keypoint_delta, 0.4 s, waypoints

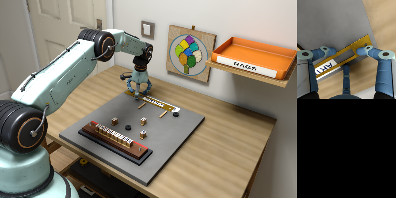R -30 710 1178, -8 99 6, 9 -6 99, 55, tips 0 -36 137, 31 18 137, -31 18 137. Base. Camera 739, 2 53 85, 100 -4 0

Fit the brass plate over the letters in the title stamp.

R500510500501499513499500488t500512496i490494496m510494496 B500500500
